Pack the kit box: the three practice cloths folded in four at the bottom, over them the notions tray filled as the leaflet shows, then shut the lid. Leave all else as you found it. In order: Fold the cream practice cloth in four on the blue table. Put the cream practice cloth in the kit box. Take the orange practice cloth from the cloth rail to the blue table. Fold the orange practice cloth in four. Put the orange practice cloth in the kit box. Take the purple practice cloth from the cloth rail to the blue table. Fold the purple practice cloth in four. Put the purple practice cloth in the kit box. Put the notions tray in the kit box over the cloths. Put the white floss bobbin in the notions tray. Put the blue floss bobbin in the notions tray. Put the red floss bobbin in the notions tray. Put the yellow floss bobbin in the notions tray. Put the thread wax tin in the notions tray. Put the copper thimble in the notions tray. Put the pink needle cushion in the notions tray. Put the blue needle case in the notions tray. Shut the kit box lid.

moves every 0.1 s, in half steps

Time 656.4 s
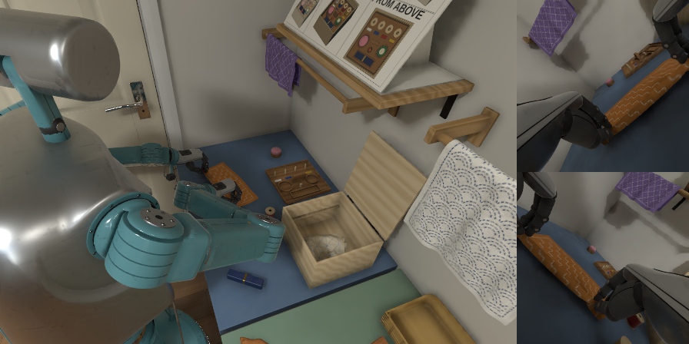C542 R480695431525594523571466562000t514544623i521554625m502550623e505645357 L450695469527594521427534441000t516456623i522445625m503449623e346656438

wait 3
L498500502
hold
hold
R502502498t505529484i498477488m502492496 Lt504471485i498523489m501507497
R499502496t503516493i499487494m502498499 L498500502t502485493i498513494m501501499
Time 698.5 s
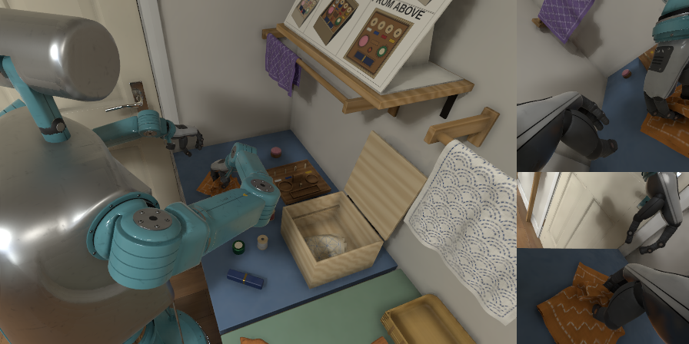C542 R470698454500600501429499570013t516536621i521562623m504567623e502631372 L444675477512598513435518426029t515475624i521431625m504431625e351650448

R502508498t500495502m500499501
Rt500495501i500503501
R502510498t500493501i500506501m500502501
Rt499489502i500510502m500506502
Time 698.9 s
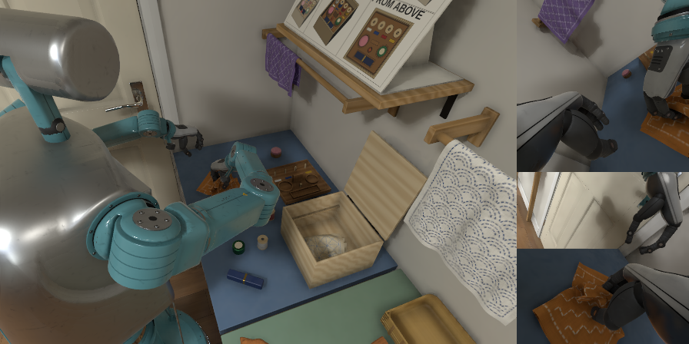C542 R470698454500600501429500570017t516533622i521563624m504566624e501630372 L444675477512598513435518426029t515475624i521431625m504431625e351650448

R502508498t499487502i500511501m500508501
Rt500488502i500510501m500508501
Rt500490501i500508501m500506501
Rt500491501i501506501m500504501
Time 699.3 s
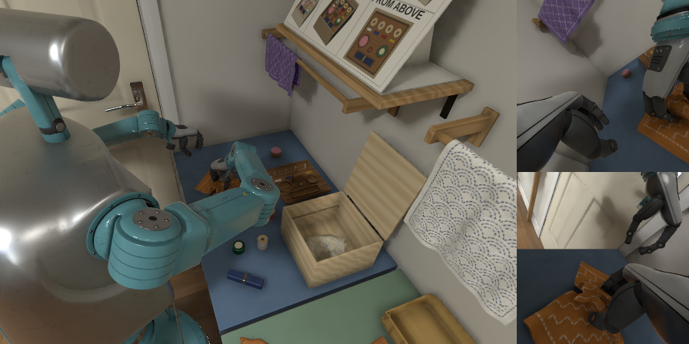C542 R470698455500600500429500570035t515523624i521573625m504574625e501630372 L444675477512598513435518426029t515475624i521431625m504431625e351650448

Rt500491501
R502508498t500499500i500499500m500499500
Rt501510499i500494499m500497500
Rt502522495i499487497m500494498
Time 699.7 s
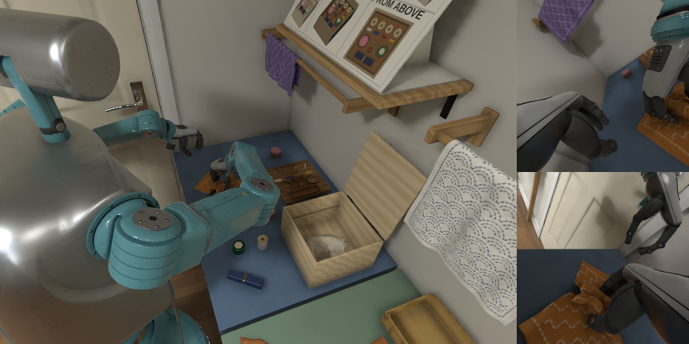C542 R470697454500600500429500570033t515523624i521571625m504573625e501630372 L444675477512598513435518426029t515475624i521431625m504431625e351650448

Rt503532490i499481495m500491497
Rt503530488i499482494m500489497
Rt502516494i500489497m500492499
Rt500504500i500495500m500496501
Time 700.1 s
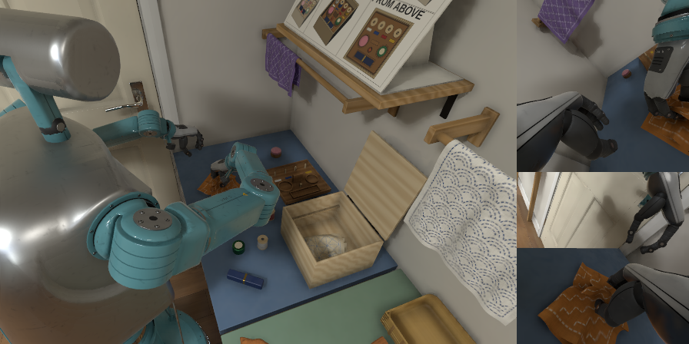C542 R470698454500600500429500570000t517545618i520559622m504562622e501631372 L444675477512598513435518426029t515475624i521431625m504431625e351650448

R500506500t500499502i500497501m500500502
Rt499497502i500498500
Rt499496502i500500501
R502508498t499496502
